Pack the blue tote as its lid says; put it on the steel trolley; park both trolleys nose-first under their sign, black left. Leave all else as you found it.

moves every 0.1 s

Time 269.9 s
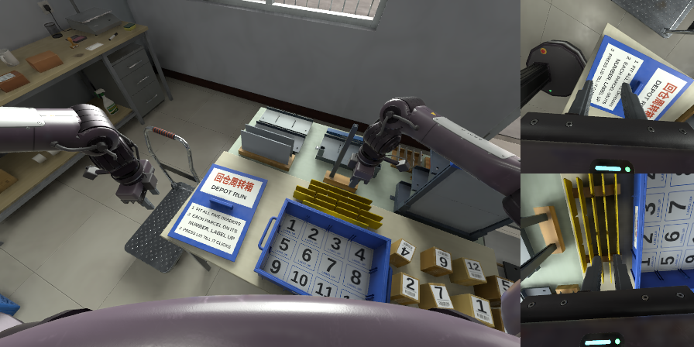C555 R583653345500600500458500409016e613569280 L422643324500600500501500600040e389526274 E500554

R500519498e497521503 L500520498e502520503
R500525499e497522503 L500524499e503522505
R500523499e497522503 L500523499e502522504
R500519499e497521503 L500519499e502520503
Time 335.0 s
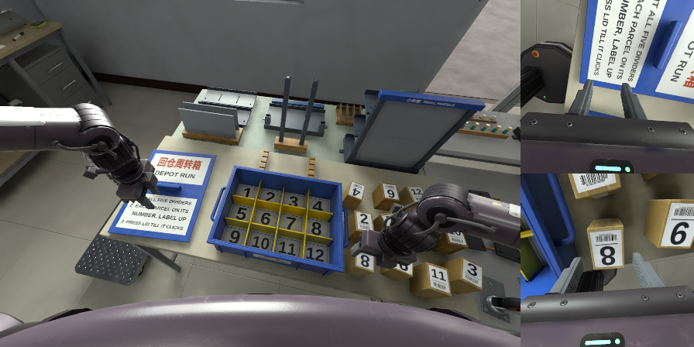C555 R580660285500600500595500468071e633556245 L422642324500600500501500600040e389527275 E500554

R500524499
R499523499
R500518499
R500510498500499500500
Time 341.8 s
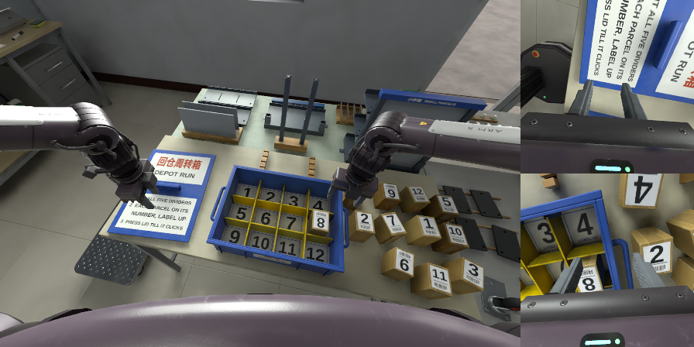C555 R571651329500600500594500466072e616548280 L422642324500600500501500600040e389526274 E500554

R537504529500506499500
R537504528500506499500
R535504527500506500500
R528503523501505500500
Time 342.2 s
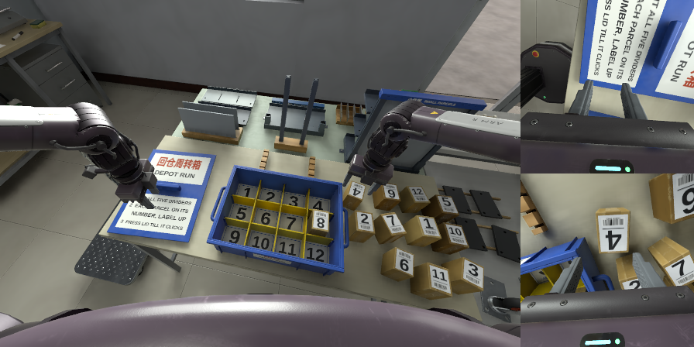C555 R587653341500600500590500457072e615549281 L422642324500600500501500600040e389526274 E500554

R520502516501504500500
R510500507
R503499501
hold
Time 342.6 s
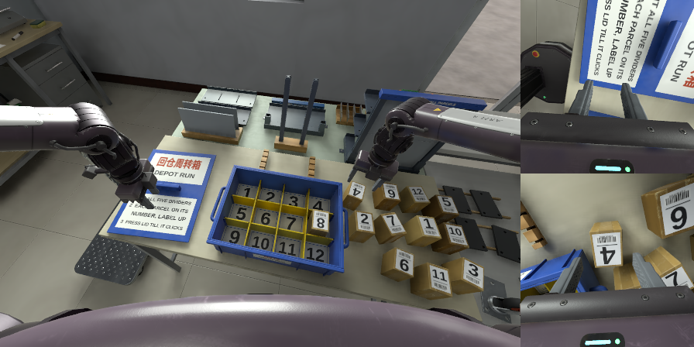C555 R590654344500600500589500455072e615550282 L422642324500600500501500600040e389526274 E500554

hold
hold
hold
R500508499
R500518499
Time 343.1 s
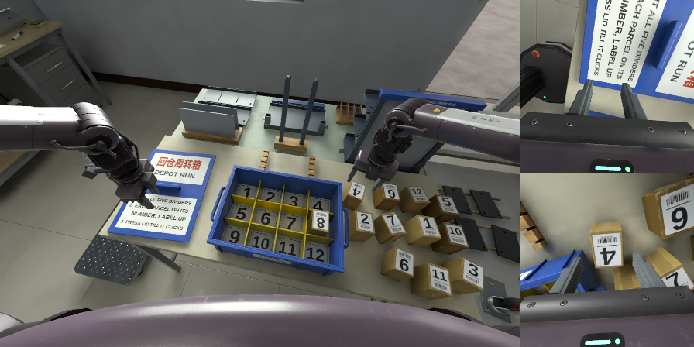C555 R590655345500600500589500455072e614550283 L422642324500600500501500600040e389526274 E500554

R500524498500500499500e491509511
R500525499
R500522499
R500518499
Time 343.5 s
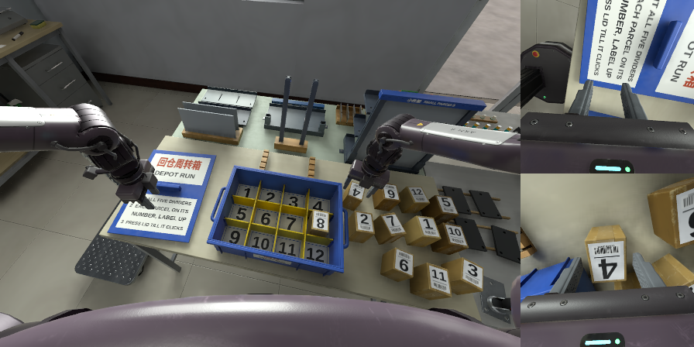C555 R590666344501600500589499455072e611555286 L422642324500600500501500600040e389526274 E500554

R500510499
hold
hold
R500499499500500500476
hold
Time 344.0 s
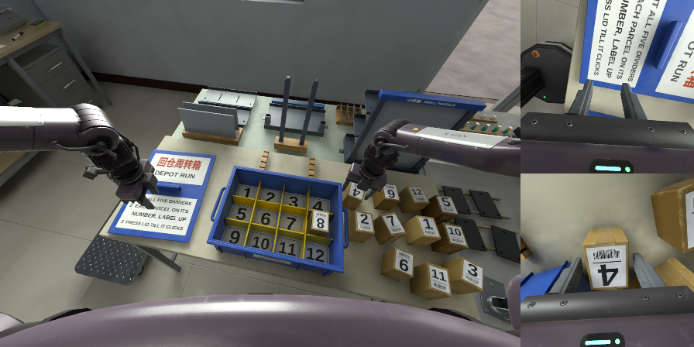C555 R590669345501600500589500455072e611557286 L422642324500600500501500600040e389526274 E500554

hold
hold
hold
hold
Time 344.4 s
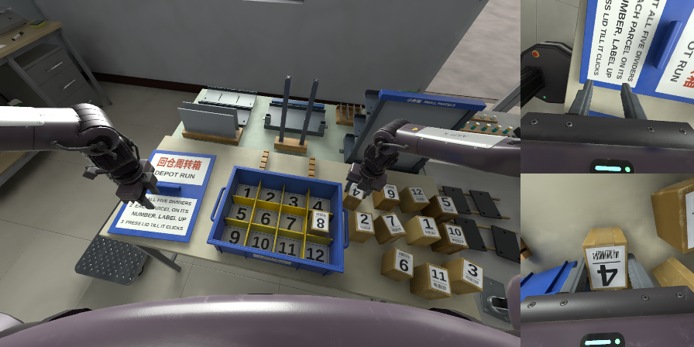C555 R590669345501600500589499455053e610557286 L422642324500600500501500600040e389526274 E500554

hold
hold
R500488499
R500476499
R500464499
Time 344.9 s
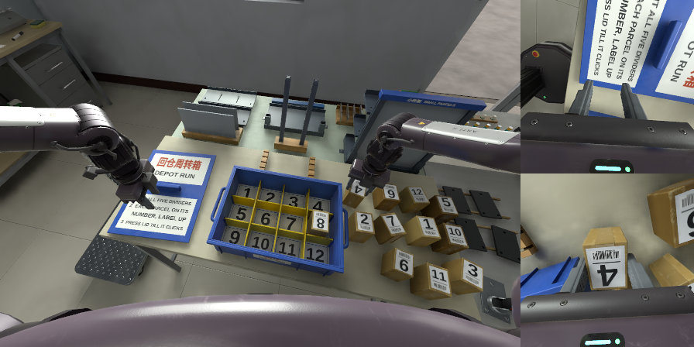C555 R591663344501600500589499455052e612554285 L422642324500600500501500600040e389526274 E500554

R500455498
R499451498
R496452498500499500500
R485460496500496500500e498482500
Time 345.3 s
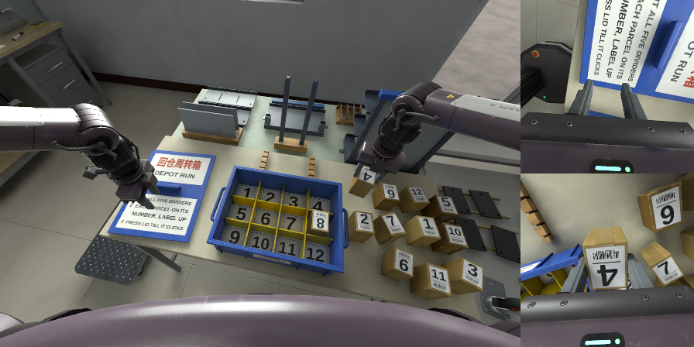C555 R589642344500600501590500456052e616546280 L422642324500600500501500600040e389526274 E500554

R472471493499493500500e494486505
R461486490499491500500e490493510
R454498489500490500500e487499514
R453502489500491500500e483500517
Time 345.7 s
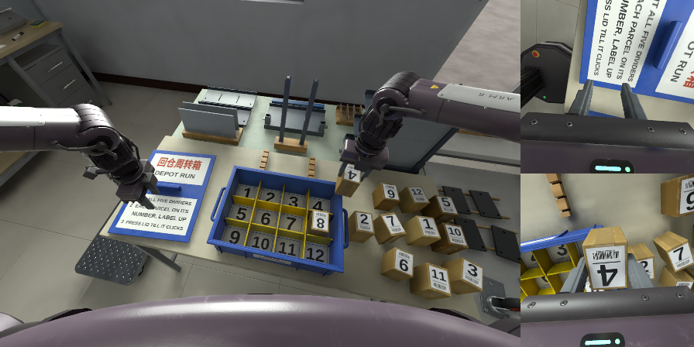C555 R571637340501600500595499469052e613542283 L422642324500600500501500600040e389527274 E500554

R455503489500491501500e482500517
R463503490500492501500
R474502493500495500500
R487500496500498500500
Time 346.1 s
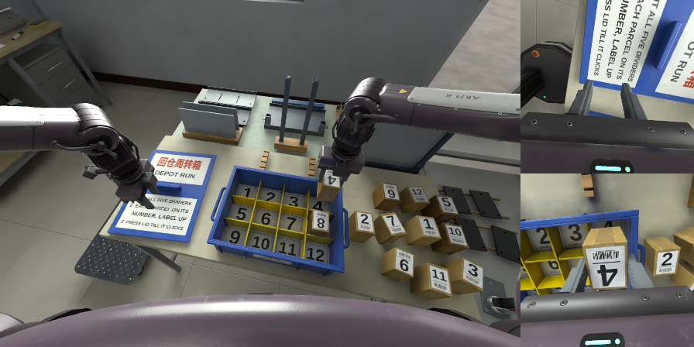C555 R557638337501600500598499478052e607542289 L422642324500600500501500600040e389526274 E500554

R497499498
hold
hold
hold
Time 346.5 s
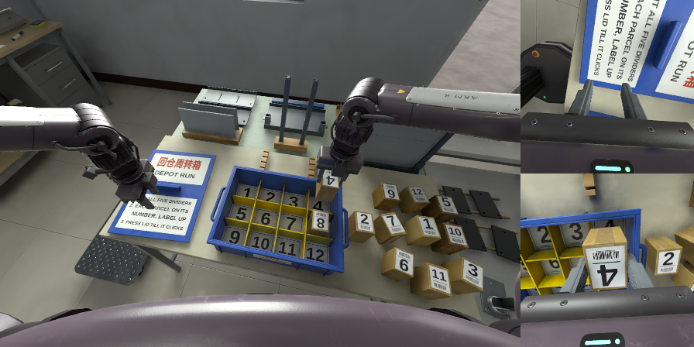C555 R557638337500600500598500479052e606542289 L422642324500600500501500600040e389526274 E500554

hold
R501512499
R502526500501499500500
R502538499
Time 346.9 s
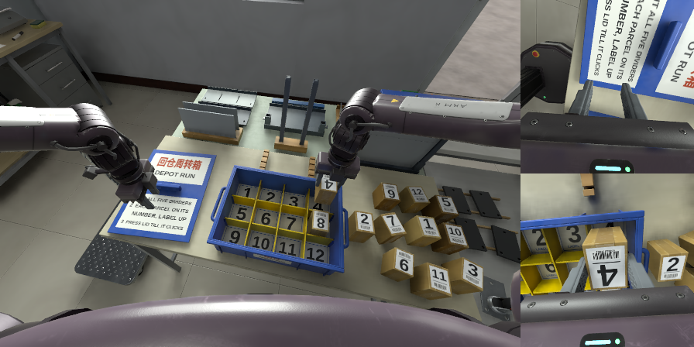C555 R557646338501600500598500479052e606545290 L422642324500600500501500600040e389526274 E500554

R501544499
R500544499
R500538499e489519508
R500527499e491513506
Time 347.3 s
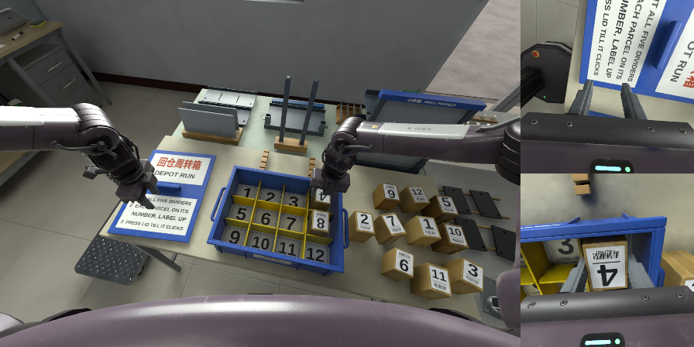C555 R557665337501600500598499479052e602554293 L422642324500600500501500600040e389526274 E500554

R500517499500500501510e493507504
R500507499500500501509e496503502
Re497501502
R501500498
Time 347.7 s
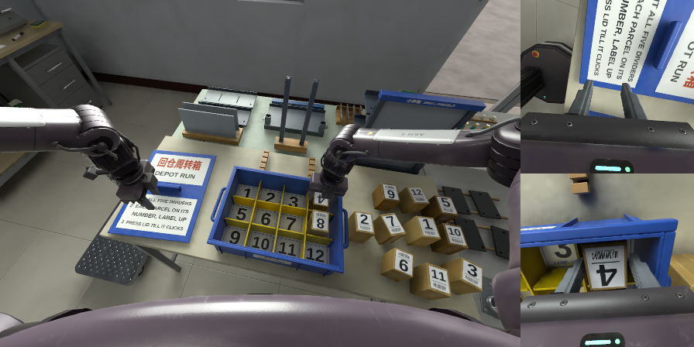C555 R557669337500600500598500479062e601556294 L422643324500600500501500600040e389526274 E500554

hold
hold
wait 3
R500486499
R502472499
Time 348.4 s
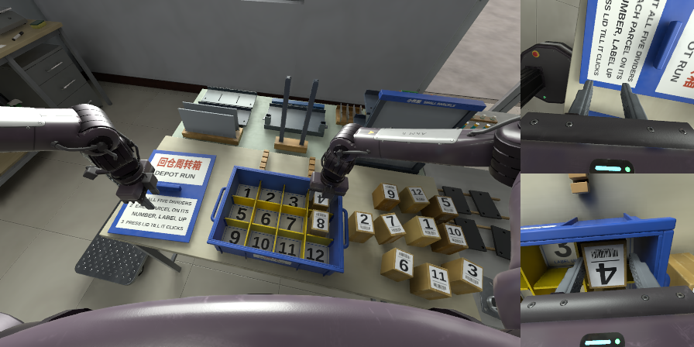C555 R557666337500600500598500479061e602555294 L422643324500600500501500600040e389527274 E500554

R509462495500499500500
R518459490500497500511
R531472484500493500500
R543491479500490500500
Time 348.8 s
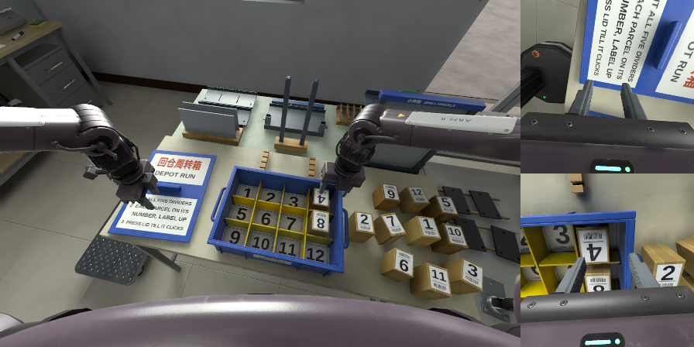C555 R565651334500600501599500485061e612547286 L422643324500600500501500600040e389527274 E500554

R549501477500489500500
R550504477500490500500
R550505476500492500500e524507464
R549505476500492499500e522508462
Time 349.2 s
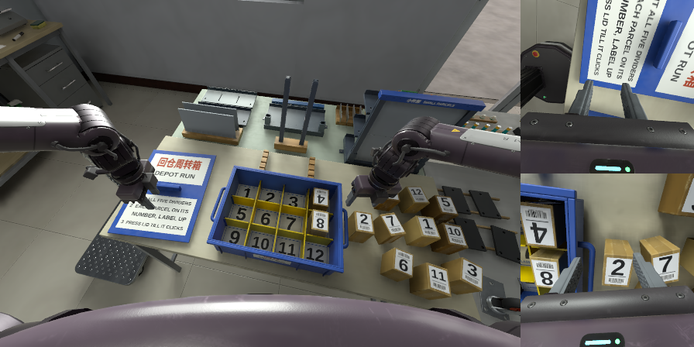C555 R586653324499600501600501500072e624549269 L422643324500600500501500600040e389527274 E500554

R549504476500491499500
R547504477499491500500
R540503481500493500500
R529502485500495499500
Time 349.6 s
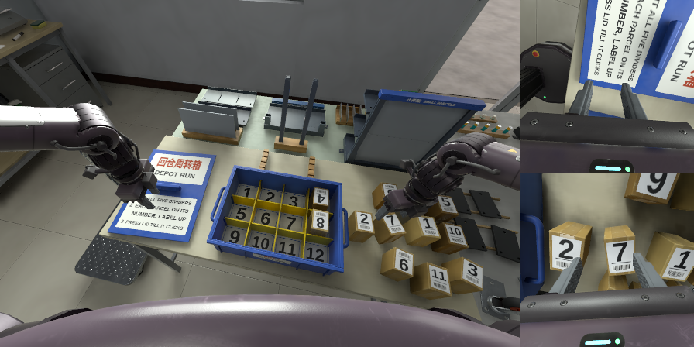C555 R606654314499600501599501512072e631551252 L422642324500600500501500600040e388526274 E500554

R515500492
hold
R499499499500500500500
hold
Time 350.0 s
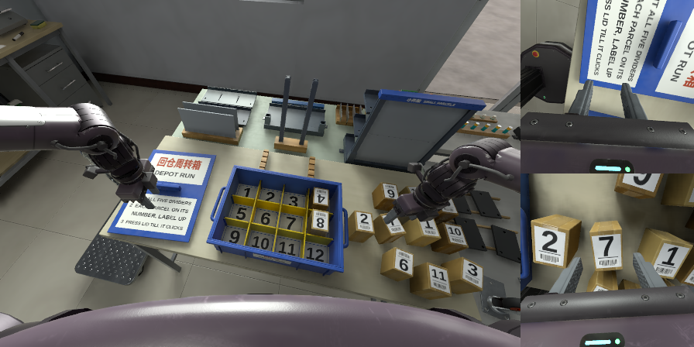C555 R611654312500600500599500514072e632551249 L422642324500600500501500600040e389526274 E500554

R500501499
R500508499
R500516498
R500522499
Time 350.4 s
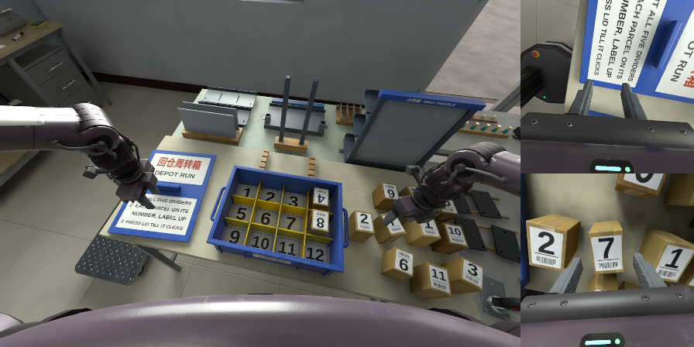C555 R611658312500600500599500514072e631552251 L422642324500600500501500600040e389526275 E500554

R500524499
R500522499e496508511
R499518499500500500500e496510509
R499510499
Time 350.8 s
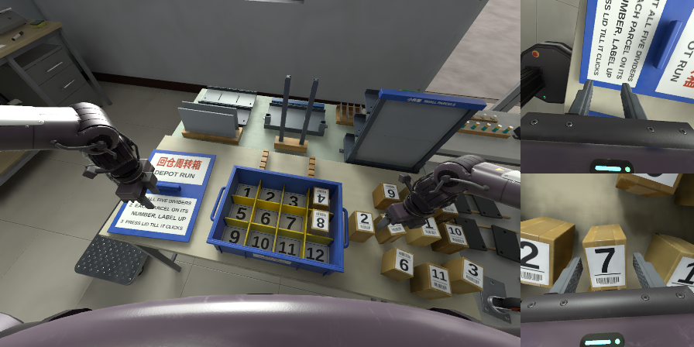C555 R611668312500600500599500514072e630555255 L422642324500600500501500600040e389526274 E500554

hold
hold
R500498499500500500475
hold
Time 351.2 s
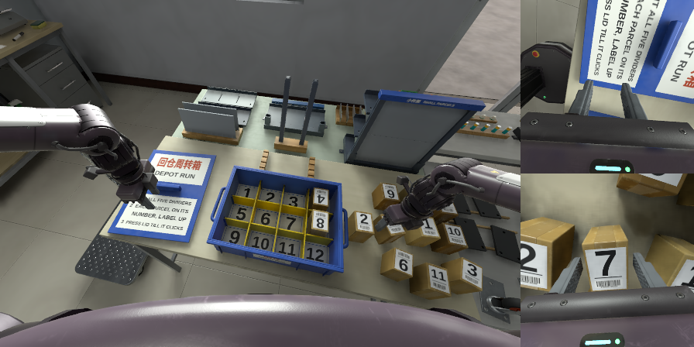C555 R611670312500600500599500514072e630556255 L422642324500600500501500600040e389527275 E500554

hold
hold
hold
hold
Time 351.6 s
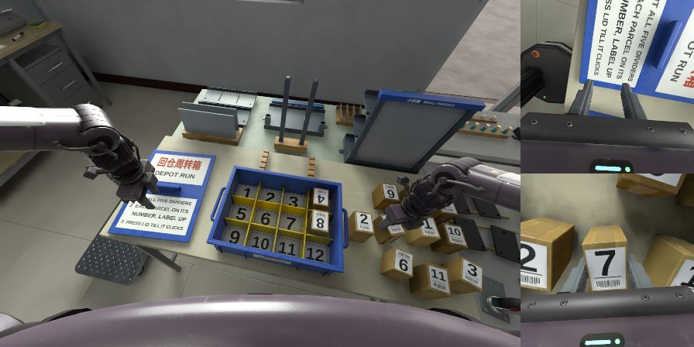C555 R611669312500600500599500514051e630556255 L422642324500600500501500600040e389527275 E500554

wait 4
R499499499
hold
hold
R499486499
R499471499
R499457499
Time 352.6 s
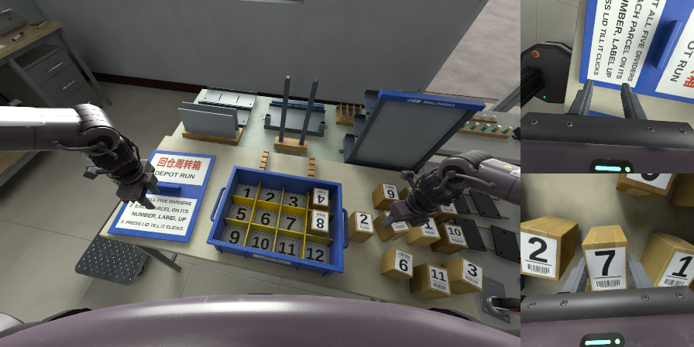C555 R610661312500600500599500514051e631555252 L422642324500600500501500600040e389527274 E500554

R499449498
R495446499500501500500
R489449500500503500500
R473464502499505500500
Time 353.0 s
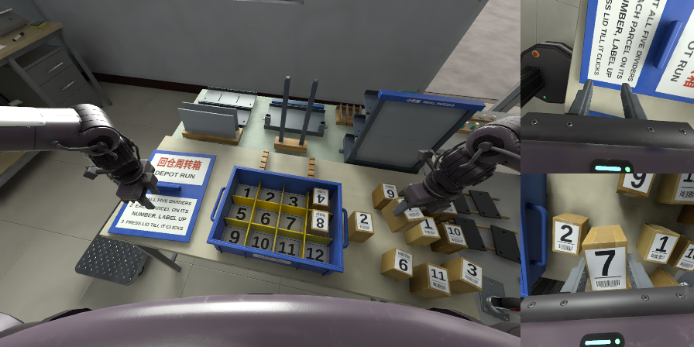C555 R607639313500600501599500511051e632552246 L422642324500600500501500600040e389527275 E500554

R456481504499507500500
R447493505500507500500e491493532
R445499504500507500500e488492536
R444501504500507500500e485493540
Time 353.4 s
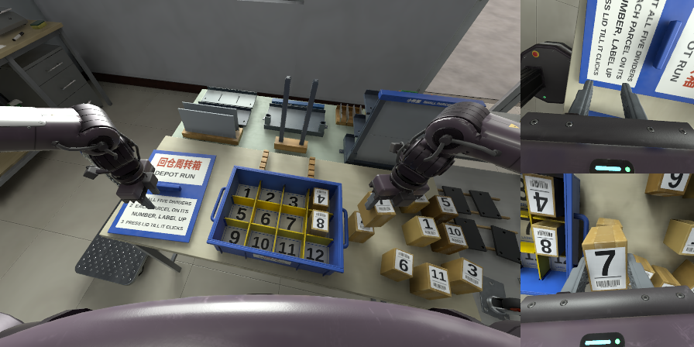C555 R584636315500600500600500500051e629548258 L422642324500600500501500600040e389526275 E500554

R445501503500506500500e481491542
R445501503500506500500e477490543
R446501503500506501500e471492543
R446501504500507501500e468489541
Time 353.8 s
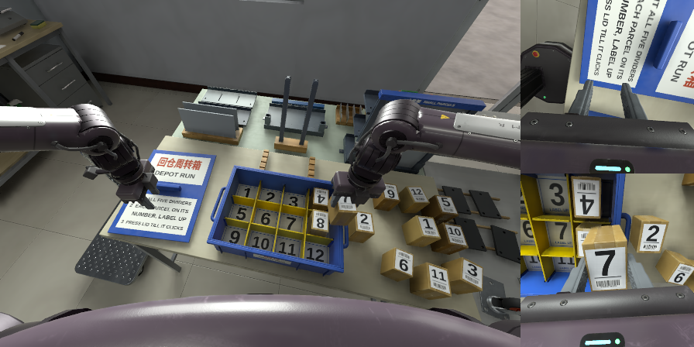C555 R560638317500600499600500491051e619545276 L422642324500600500501500600040e389527274 E500554

R445500504501507500500e463492541
R446501504501506500500e459494538
R448501504500506501500e458491533
R457500503500505500500e462493526
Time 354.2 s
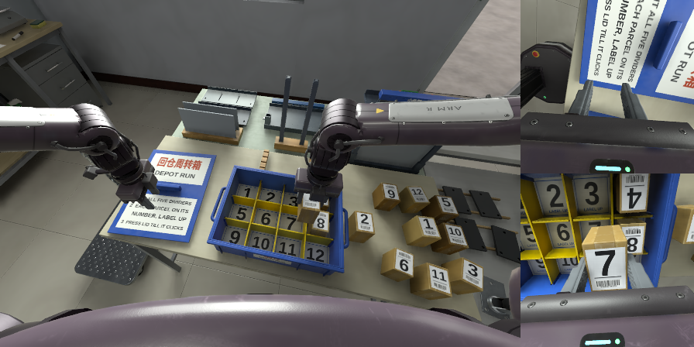C555 R537638319500600500598500482051e602541293 L422642324500600500501500600040e389526274 E500554

R469499502500504500500e470498518
R484500500
hold
R502499499
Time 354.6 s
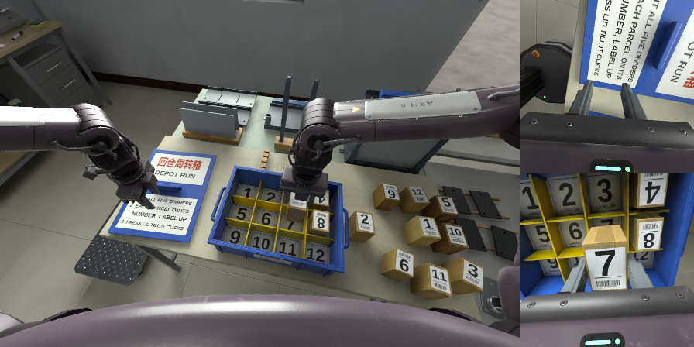C555 R530638320500600500598500479051e595540297 L422642324500600500501500600040e389526274 E500554

hold
hold
hold
R501499499
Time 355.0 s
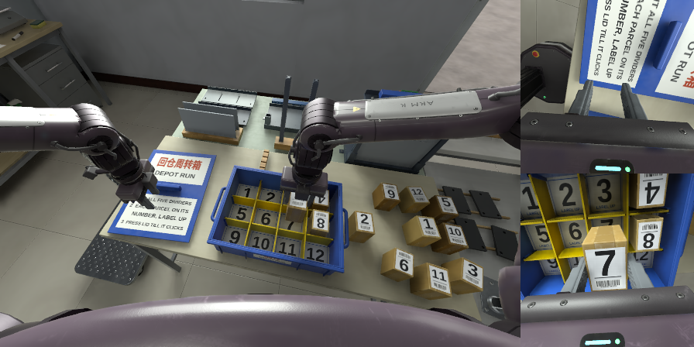C555 R530638320500600500598500479051e595540297 L422642324500600500501500600040e389526274 E500554

R502499499
hold
hold
hold
hold
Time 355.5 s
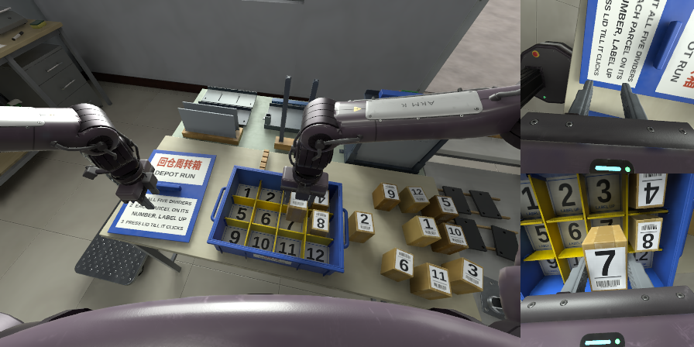C555 R531638320500600500598500479051e595540297 L422642324500600500501500600040e389526274 E500554

R501512499
R502527499501501500500
R502539499
R501544500
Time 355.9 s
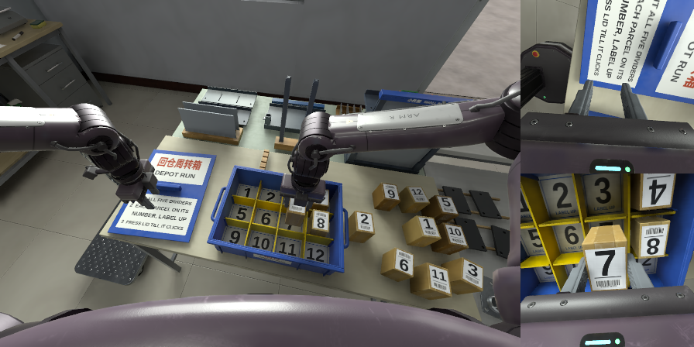C555 R531649320500600500598500478051e593546299 L422642324500600500501500600040e389526274 E500554

R501544499
R501538499
R500527499e493513503
R501517498500500501510
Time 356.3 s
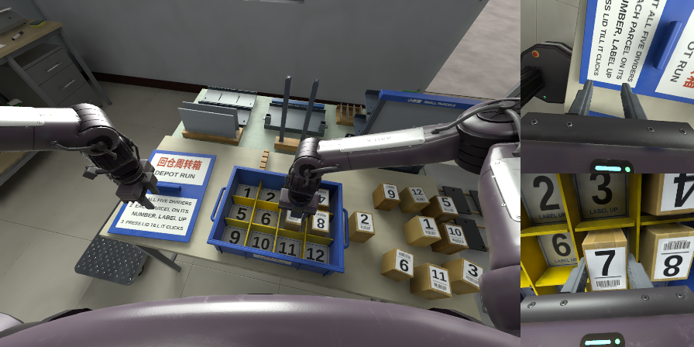C555 R531666320500600500598500478051e590556300 L422642324500600500501500600040e389526274 E500554

R501507499500500501509
R501502499
hold
hold
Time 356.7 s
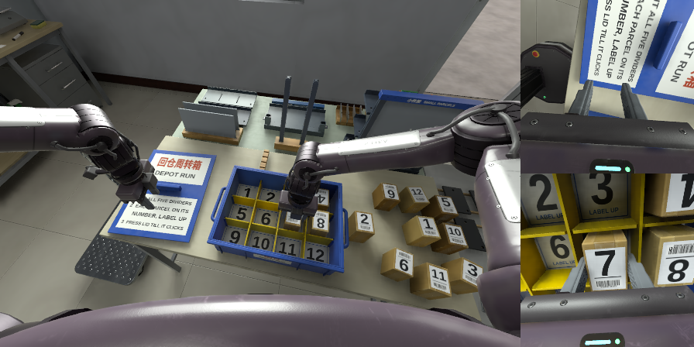C555 R531668320500600500598500478059e590557301 L422642324500600500501500600040e389526274 E500554

hold
hold
hold
hold
hold
